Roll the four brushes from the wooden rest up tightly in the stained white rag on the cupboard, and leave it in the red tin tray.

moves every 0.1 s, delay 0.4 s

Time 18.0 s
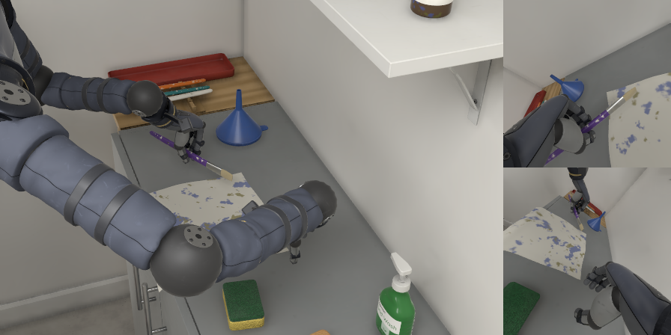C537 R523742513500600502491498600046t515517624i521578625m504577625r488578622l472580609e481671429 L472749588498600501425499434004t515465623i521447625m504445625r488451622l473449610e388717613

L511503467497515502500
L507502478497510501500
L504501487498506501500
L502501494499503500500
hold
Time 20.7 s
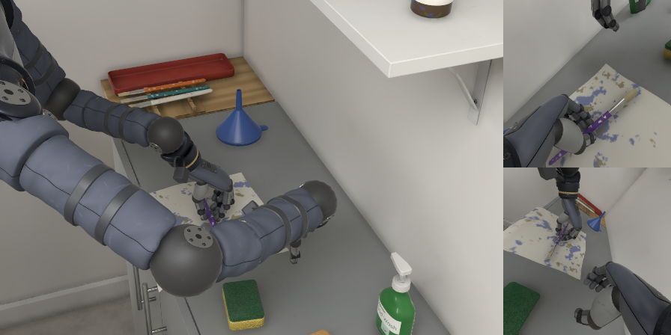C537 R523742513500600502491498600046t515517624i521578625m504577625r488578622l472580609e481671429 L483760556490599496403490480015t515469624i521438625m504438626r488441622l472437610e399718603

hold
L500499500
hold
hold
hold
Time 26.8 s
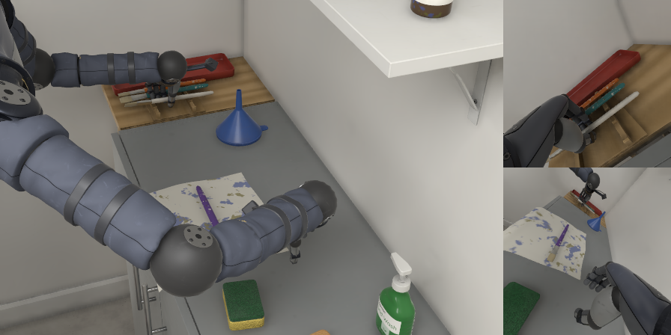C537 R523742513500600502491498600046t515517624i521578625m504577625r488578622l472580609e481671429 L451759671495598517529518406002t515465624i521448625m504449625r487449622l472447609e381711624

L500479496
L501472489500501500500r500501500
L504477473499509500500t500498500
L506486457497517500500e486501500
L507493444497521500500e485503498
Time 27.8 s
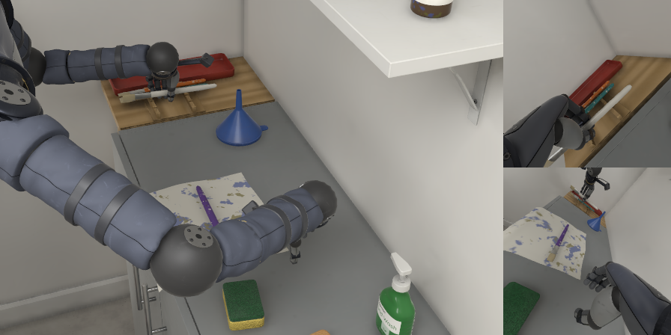C537 R523742513500600502491498600046t515517624i521578625m504577625r488578622l472580609e481671429 L454747650499599515504515401000t515461624i521447625m504450625r487453621l472451609e375711623

L518503442496526503500e512505492
L520504442495528503500e516504492
L522505442495529504500e518504491
L523506443495528504500e522503489
L523506443495527504500e525503487
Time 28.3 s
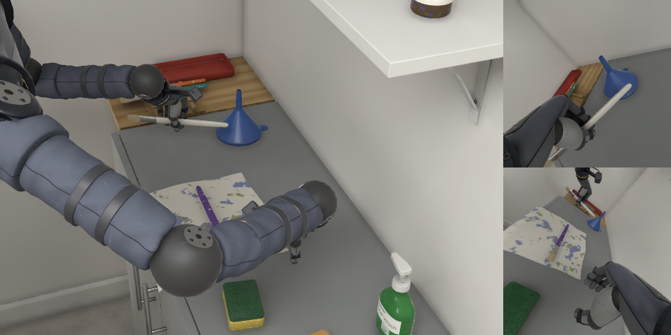C537 R523742513500600502491498600046t515517624i521578625m504577625r488578622l472580609e481671429 L463747616502600508462508408000t515461624i521448626m504451625r487453621l472451609e379715618

L523506443496527504500e526502486
L523506444496527503500e527501485
L522506447495525503500e527500485
L518505455496521503500
L514503465497517502500
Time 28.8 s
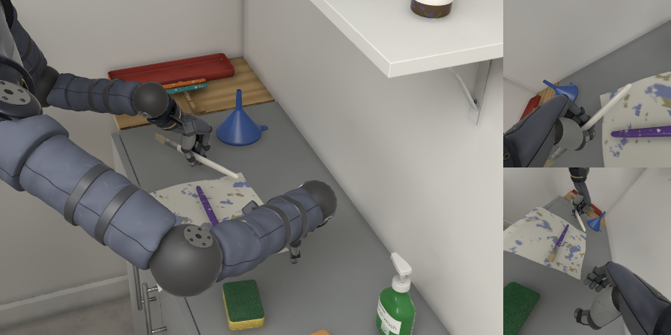C537 R523742513500600502491498600046t515517624i521578625m504577625r488578622l472580609e481671429 L475750585496600500421497439000t515461624i521448626m504451625r487453621l472451609e392716612

L510502476498511501500
L506501486498507500500
L502500494
hold
hold
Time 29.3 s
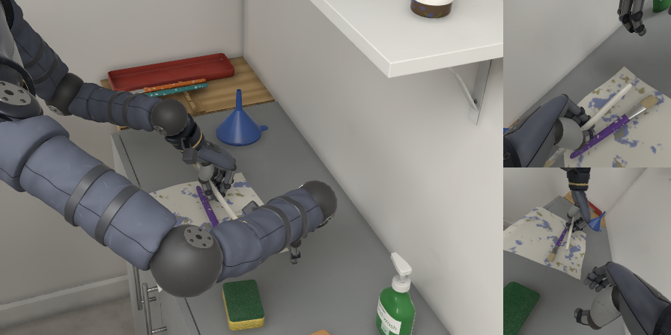C537 R523742513500600502491498600046t515517624i521578625m504577625r488578622l472580609e481671429 L486752561490599497404490476000t515461624i521448626m504451625r487453621l472451609e404716604

hold
hold
L500506500
L500511500
L500513500
L500513500
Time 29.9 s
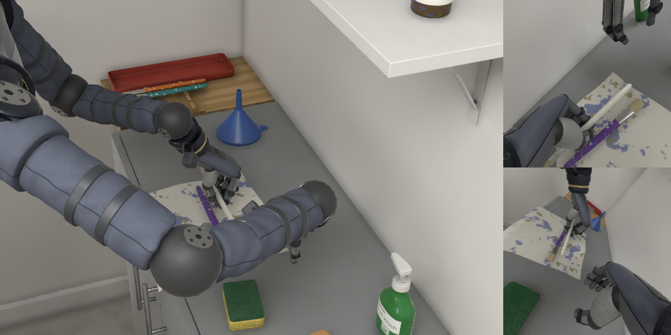C537 R523742513500600502491498600046t515517624i521578625m504577625r488578622l472580609e481671429 L487752558490599496403490480000t515461624i521448626m504451625r487453621l472451609e404716604

L500512500
L500508500
L499504500
hold
hold
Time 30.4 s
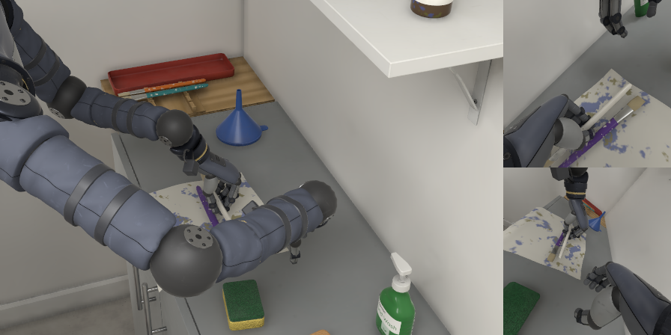C537 R523742513500600502491498600046t515517624i521578625m504577625r488578622l472580609e481671429 L487759558490599496403490480000t515461624i521448626m504451625r487453621l472451609e403717603

hold
L499503501500500501500i500501500
L499502501t500501500i500501500
Lt500502500i500499500m500498500r500498500l500498500
Lt500503500i500497499m500497500r500497500l500497500
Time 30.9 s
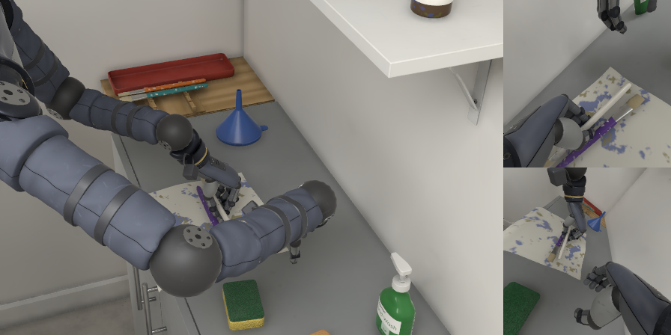C537 R523742513500600502491498600046t515517624i521578625m504577625r488578622l472580609e481671429 L487759558491599496403490480000t515460624i521448626m504451625r487453621l472451609e402717603

Lt500505500i500495500m500495500r500495500l499495500
Lt500510501i500489500m500489500r500490500l500488501
Lt499513501i500491500m500489500r500486501l500486500
Lt499514502r500490500l501490500
Lt499509501i500498500r500493500l501495499
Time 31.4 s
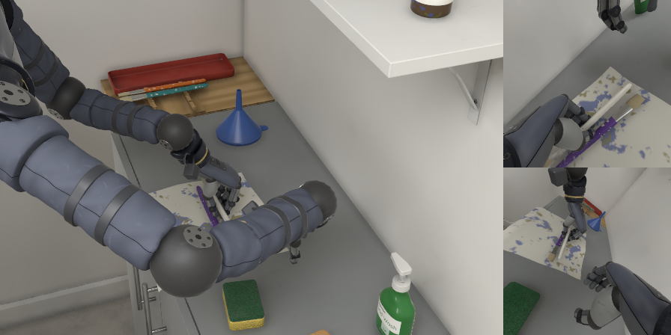C537 R523742513500600502491498600046t515517624i521578625m504577625r488578622l472580609e481671429 L487760558490599496403489480000t515461623i521446625m504449625r487451621l472449609e403717603

L500500500t500500501
Lt500495500
hold
L500499500t500496499
hold
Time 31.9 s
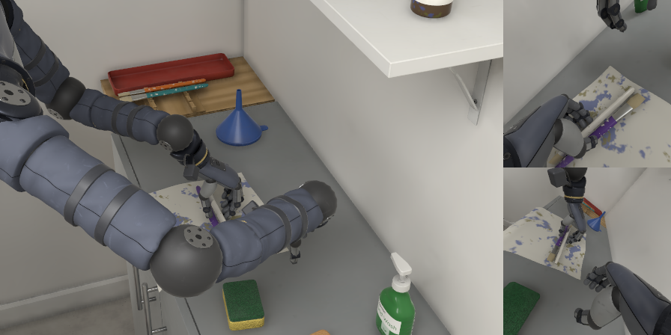C537 R523742513500600502491498600046t515517624i521578625m504577625r488578622l472580609e481671429 L487760558490599496403489480024t515476625i521436625m504437625r487437621l472435609e402717603

L500499500t501498500
hold
hold
hold
Lt500501500
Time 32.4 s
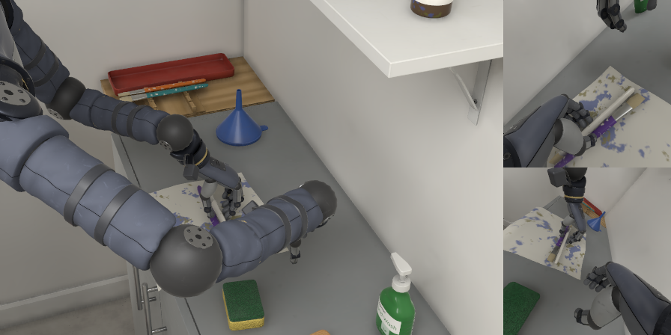C537 R523742513500600502491498600046t515517624i521578625m504577625r488578622l472580609e481671429 L487760558490599496403489480018t515470624i521436625m504437625r487436621l473434609e402717603

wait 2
L500493500t500502500i500498500m500497500r500498500l500497500
L499485501t500502500
L497476507501499500500l500498500
L494471515501496499500e500494513
L488478532502486498500
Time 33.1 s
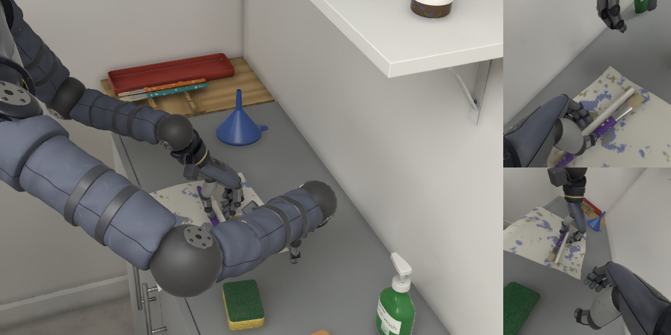C537 R523742513500600502491498600046t515517624i521578625m504577625r488578622l472580609e481671429 L487760558490599496403489480018t515470625i521436625m504437625r487436621l473434609e403717603

L480490548503475497500
L475497559504470496500
L474498563505469496500e468500518
L474498565505469496500e470497518
L474498565505469496500e471497515
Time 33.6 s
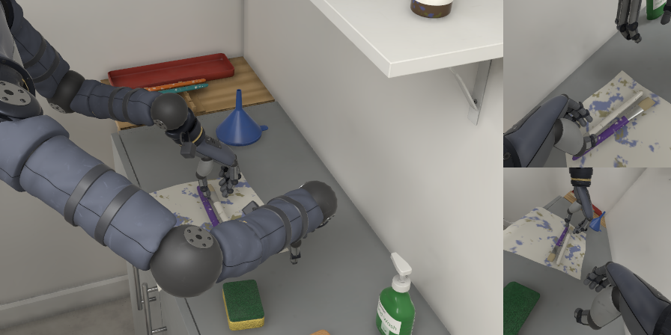C537 R523742513500600502491498600046t515517624i521578625m504577625r488578622l472580609e481671429 L483748568493600497407492465023t515472625i521434625m504434625r487434621l473432609e398716609

L475498564505469496500e474497512
L477499563505469496500e479496510
L479500563505470497500e484495509
L481501562504472498500e488495508
L483501561504476499500e490494510
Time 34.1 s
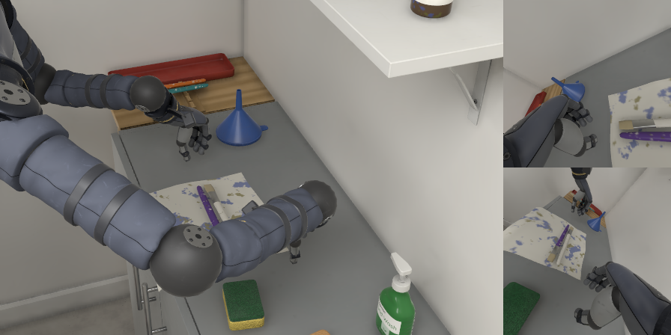C537 R523742513500600502491498600046t515517624i521578625m504577625r488578622l472580609e481671429 L468747602501600503440503420023t515472625i521434625m504434625r487434621l473432609e381715617

L486502560503480500500e493493511
L487503559503482500500e497492511
L488503558503482500500
L490502557503482500500
L491503556502482500500
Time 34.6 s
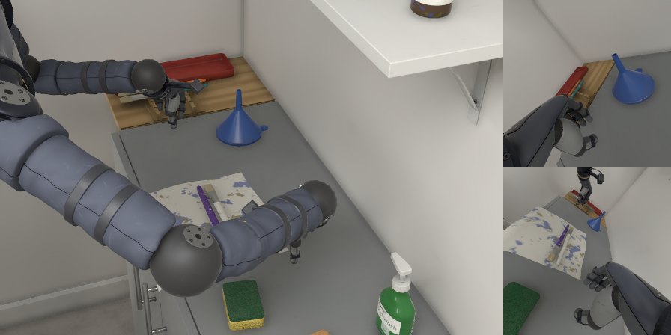C537 R523742513500600502491498600046t515517624i521578625m504577625r488578622l472580609e481671429 L457746635501599511487511402023t515472625i521434625m504434625r487434621l473432609e374712623

L492503552502483500500
L492503546503485500500e513493508
L494502534502489500500
L496500521501493500500
L499500509501497500500
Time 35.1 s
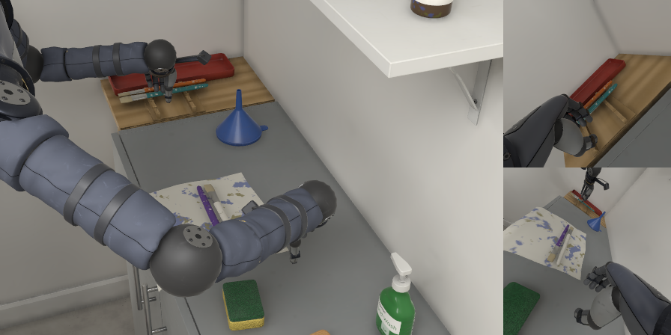C537 R523742513500600502491498600046t515517624i521578625m504577625r488578622l472580609e481671429 L450748666497599514520515403023t515472625i521434625m504434625r487434621l473432609e377709627

hold
hold
hold
L499506500
L499512500
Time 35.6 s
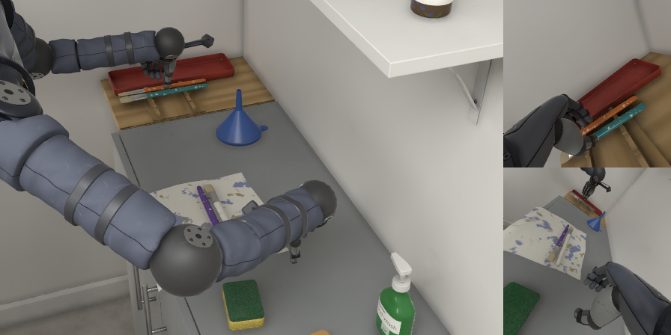C537 R523742513500600502491498600046t515517624i521578625m504577625r488578622l472580609e481671429 L448749679494599516534517408023t515472625i521434625m504434625r487434621l473432609e380707629

L499517499
L499518499
L500516499
L500513500
L500507500
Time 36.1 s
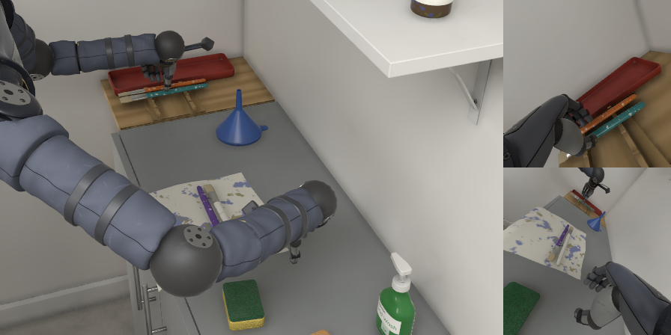C537 R523742513500600502491498600046t515517624i521578625m504577625r488578622l472580609e481671429 L448752679494598516534517407023t515472625i521434625m504434625r487434621l473432609e380708627

hold
Lm500498501
hold
Lt500495500i500504500m500502501r500504500l500504500
Lt500494500i500505500m500503501r500505500l500505500
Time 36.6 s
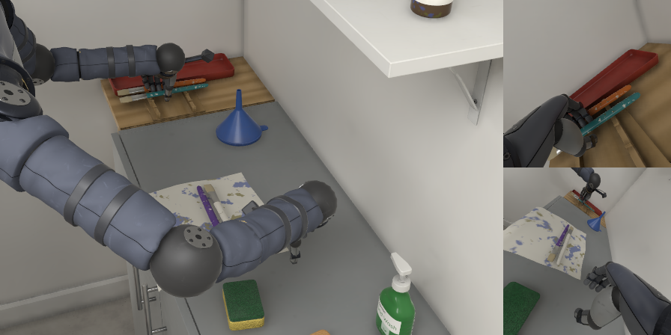C537 R523742513500600502491498600046t515517624i521578625m504577625r488578622l472580609e481671429 L447759679494598517534518408022t515472625i521434625m504436624r487434621l473432609e381709626

L500501501500501500500i500505500m500504501r500505500l500505500
L500501501500503500500t500495500i500505500m500505500r500505500l500505500
L499501500499505500500t500500499i500506500m500505500r500505500l500505500
L499501500499506500500i500501500m500506500r500505500l500505500
L500501500500505500500t500495499i499502499m500501500r500506500l500505500
L500500500500504500500l500504500
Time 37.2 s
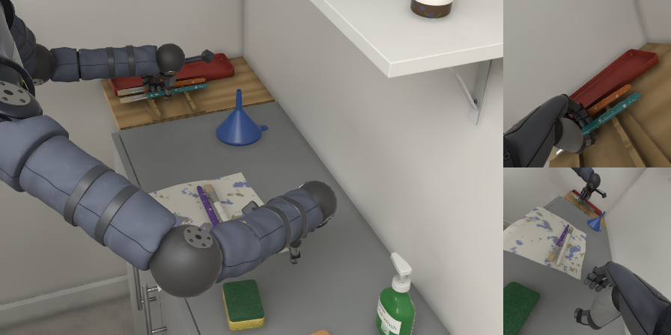C537 R523742513500600502491498600046t515517624i521578625m504577625r488578622l472580609e481671429 L447759679494598517533518407013t515467625i521439626m504439625r487439622l472437609e380709626

hold
L500499501500501500500i500501500
Ll500501500
Lr500501500
Lt500498500i500502500
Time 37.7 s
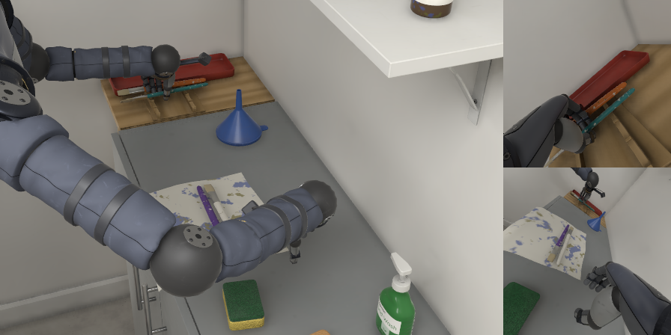C537 R523742513500600502491498600046t515517624i521578625m504577625r488578622l472580609e481671429 L447759679495598517525517405005t515463624i521442625m504443625r487446622l472444609e377708627

L500499500m500501500l500501500
L500495500r500501500
L500489499r500502500l500501500
L500480496t500498499i500502499m500501499l500501500e497495506
L501474491500501500500e496494507
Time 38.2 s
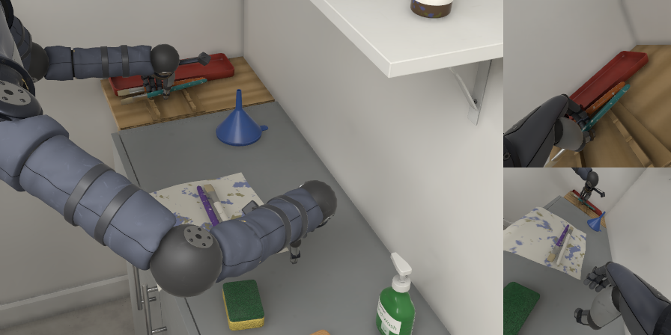C537 R523742513500600502491498600046t515517624i521578625m504577625r488578622l472580609e481671429 L447759679495598517524518405004t515462624i521443625m504443625r487447622l472446609e377708627

L504477476499506500500m500501500e493498503
L507485460498512500500e490502498
L509493446497515500500e490505493
L510496439497516500500e494507491
L511498437497517500500
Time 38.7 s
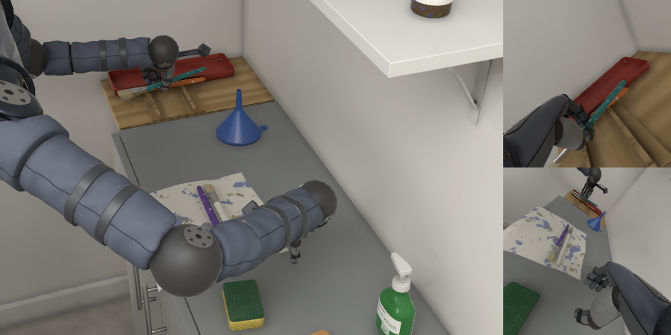C537 R523742513500600502491498600046t515517624i521578625m504577625r488578622l472580609e481671429 L448750676496598517523518404000t516460624i521445625m504444624r487449622l472447609e375707629

L512499437498517500500
L515500438497517500500
L516500440497516501500e512509486
L518501441497520502500e514507489
L520503442496524503500e514506491
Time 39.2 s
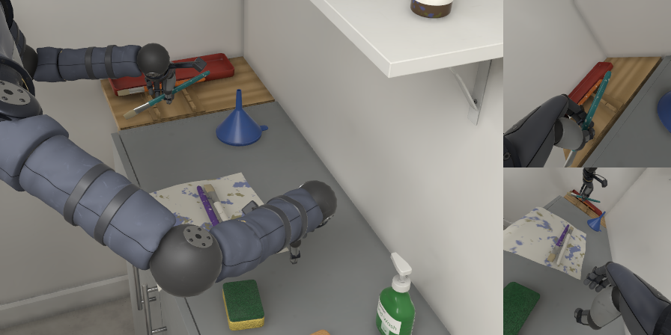C537 R523742513500600502491498600046t515517624i521578625m504577625r488578622l472580609e481671429 L454746646501599513494513401000t516460623i521446625m504445625r487449622l472447609e372711624

L522503444495526503500e516505492
L523504445495527503500e519503491
L524505445496527504500e521503490
L525506446496527504500e524502488
L526506446495527503500e526502487
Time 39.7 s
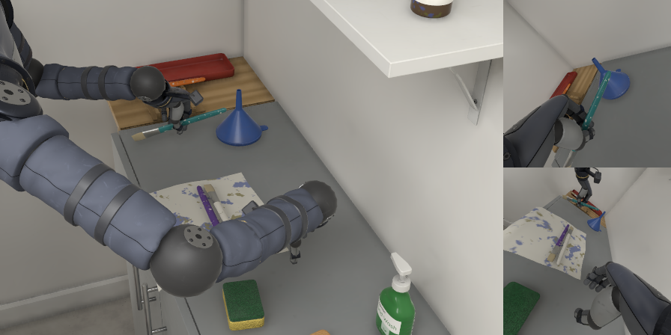C537 R523742513500600502491498600046t515517624i521578625m504577625r488578622l472580609e481671429 L465747613501600507457507410000t516460623i521446625m504445625r487449622l472447609e380715618

L526506447495526503500e528501486
L525506449496525503500e529499485
L523505452496523503500e528497485
L520504459496520503500
L516503468497516502500
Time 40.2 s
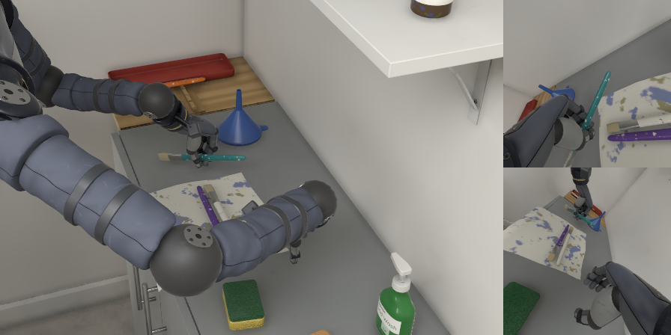C537 R523742513500600502491498600046t515517624i521578625m504577625r488578622l472580609e481671429 L479750584496600500418497442000t516460623i521446625m504445625r487449622l472447609e394716611

L510502479498510501500
L506501488499506500500
L502501495499503500500
hold
L500500500
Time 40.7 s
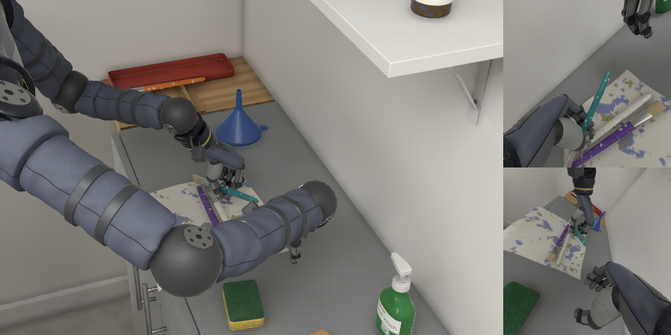C537 R523742513500600502491498600046t515517624i521578625m504577625r488578622l472580609e481671429 L490752562490599497403490476000t516460623i521446625m504445625r487449622l472447609e406715605

hold
hold
L500501500500503500500
L500504501500507500500
L500508502500513500500
L500510502500518500500
